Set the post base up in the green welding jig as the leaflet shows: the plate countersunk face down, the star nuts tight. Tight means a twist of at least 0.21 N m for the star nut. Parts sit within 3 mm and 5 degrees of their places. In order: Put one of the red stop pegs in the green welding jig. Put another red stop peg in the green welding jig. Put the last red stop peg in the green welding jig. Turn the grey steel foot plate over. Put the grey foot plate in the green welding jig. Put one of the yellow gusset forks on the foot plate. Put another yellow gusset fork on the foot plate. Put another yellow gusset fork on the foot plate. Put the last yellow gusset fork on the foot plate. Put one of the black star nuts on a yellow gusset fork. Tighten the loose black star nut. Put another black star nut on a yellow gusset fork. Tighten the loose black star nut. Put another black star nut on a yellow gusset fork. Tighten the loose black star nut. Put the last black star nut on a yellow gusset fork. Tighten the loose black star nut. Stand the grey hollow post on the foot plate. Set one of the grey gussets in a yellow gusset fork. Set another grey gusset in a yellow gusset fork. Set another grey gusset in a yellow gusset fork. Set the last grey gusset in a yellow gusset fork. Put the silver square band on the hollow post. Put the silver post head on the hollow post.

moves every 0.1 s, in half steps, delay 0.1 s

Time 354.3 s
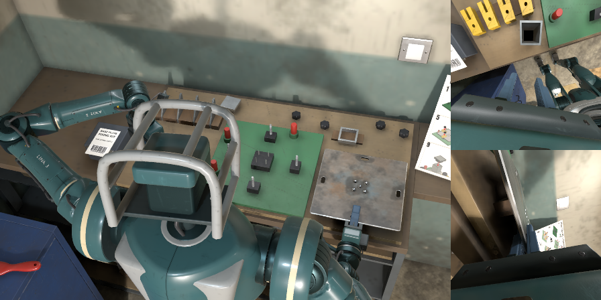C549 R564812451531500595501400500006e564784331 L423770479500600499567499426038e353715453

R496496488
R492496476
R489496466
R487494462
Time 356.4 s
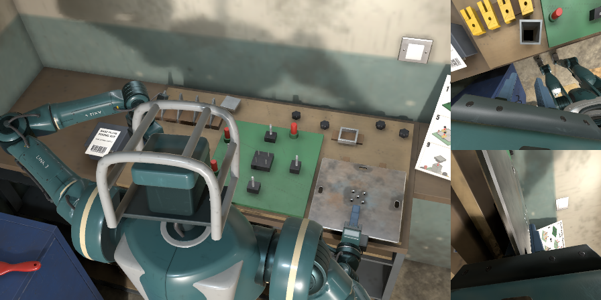C549 R564812450530500595501400500016e564783331 L423770478500600499567499426038e353715453

hold
hold
R505500506500500500484
hold
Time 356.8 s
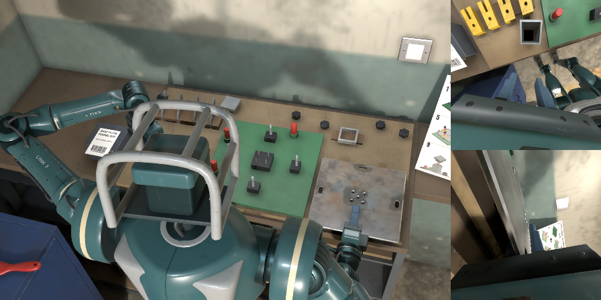C549 R564812450530500595501400500016e564783331 L423770478500600499567499426038e353715453

hold
hold
R504496505
R504486505504500499500
R504476505509500498500
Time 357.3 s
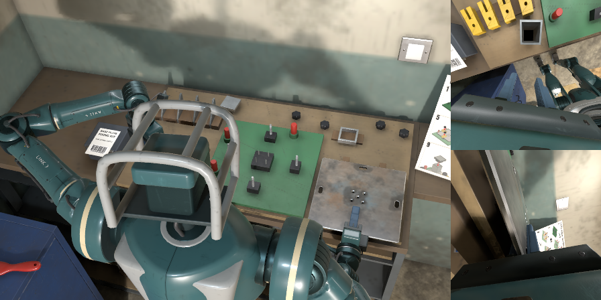C549 R564812450530500595500400500006e564783331 L423770478500600499567499426038e353715453

R504462505515500496500
R502450506519500496500
R502448506521502494500
R501454504
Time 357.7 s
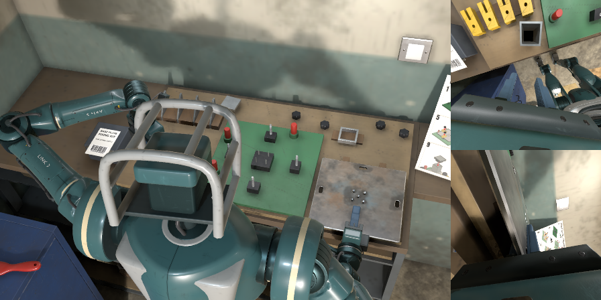C549 R564811450529501596502400500006e565782330 L424770479499600499567499426038e353715453

R501460504
hold
R500470503520500493500
Re504502512
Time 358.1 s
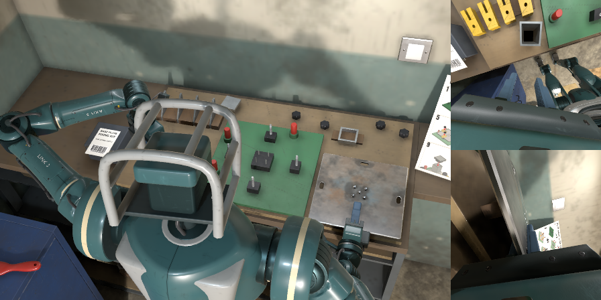C549 R564808451530498595500400498007e565782330 L424770479499600499567499426038e353715453

R498474501520502493500
R498474501520502493500
hold
R498474501518500494500
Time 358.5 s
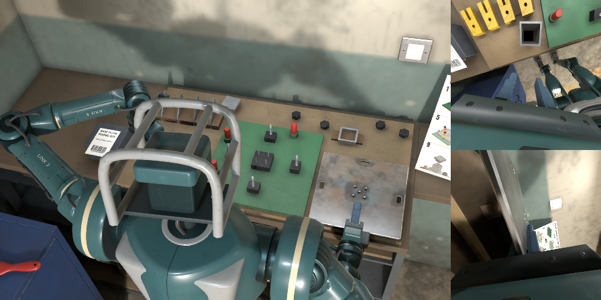C549 R565808451530494595499400494007e565782331 L424770479499600499567499426038e353715453

hold
hold
R498474501516502495500
hold
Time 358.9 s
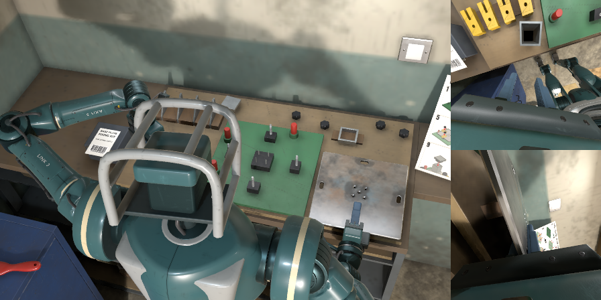C549 R564808451529493595499400493007e565782331 L424770479499600499567499426038e353715453

R500456503524502492500
R500422503538502487500
R501392502549502485500
R500378500554500485500
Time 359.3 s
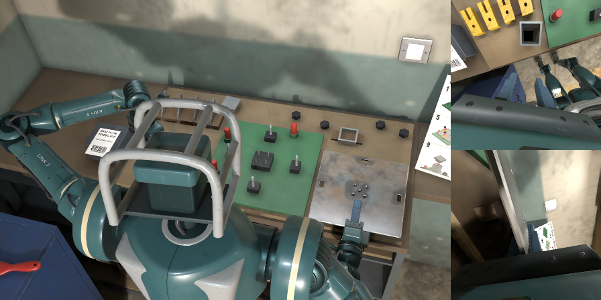C549 R564803451530486594496401486014e565782331 L424770479499600499567499426038e353715453

R499376498554502482500
R498384497552502483500
R499396496552502483500
R498404494552502483500
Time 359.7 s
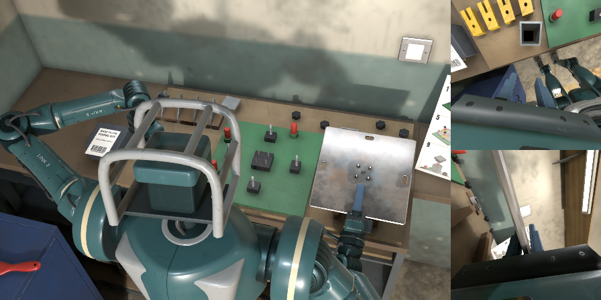C549 R565784451527459587489409461014e567782334 L424770479499600499567499426038e353715453

R498414494551502484500
R497424492551502484500
R497438492546502485500
R496446491546502485500
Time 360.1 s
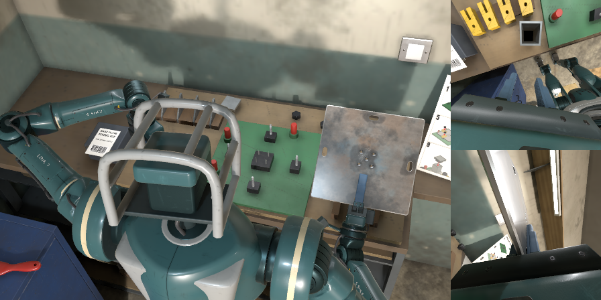C549 R564771450523435572481424437006e567786339 L423770479499600499567499426038e353715453

R497456492544484502500
R496470495536450531500
R499476498527424549500
R499478498527418555500
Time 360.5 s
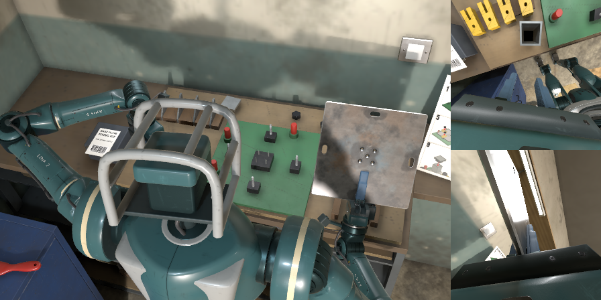C549 R564767449519420557490441420006e567789346 L423770479499600499567499426038e353715453

R499474498528418554500
R496474498528418554500
R496476498527418552500
R497476500528420554500
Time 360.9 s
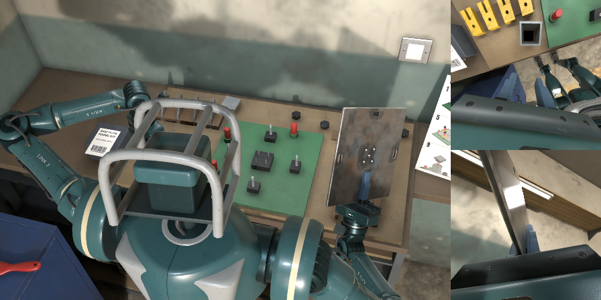C549 R564767449519421558569469435006e572784349 L424770479499600499567499426038e353715453

R499476498528420554500
R499476498528418554500
R498478497527418552500
R496476498528420554500
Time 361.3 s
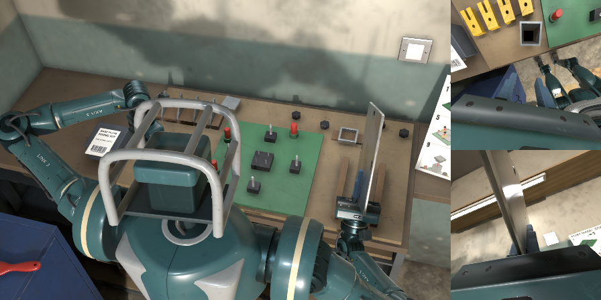C549 R564767449519421558598515489006e576781351 L424770479499600499567499426038e353715453

R497476500528420554500
R497476500528420554500
R499476498528420554500
R499476498528418554500
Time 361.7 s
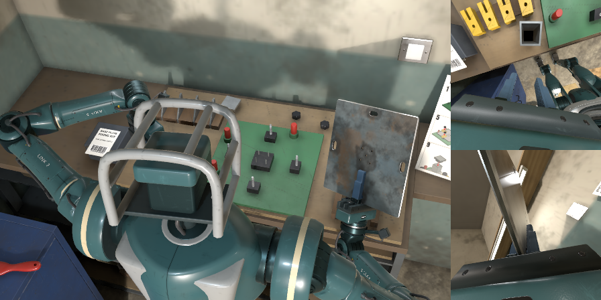C549 R564767449519421558570552549006e578779353 L423770479499600499567499426038e353715453

R500480500518438544500
R500488503495472524500
R499498506478496511500
R498504504475500507500
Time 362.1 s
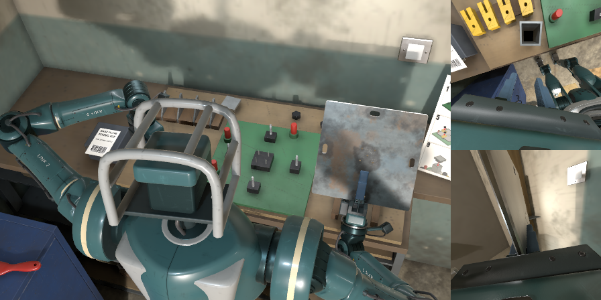C549 R564767449521426564521567571006e581775352 L423770479499600499567499426038e353715453

R498508504478500507500
R498512504479498506500
R498514504482498506500
R498518504482498506500
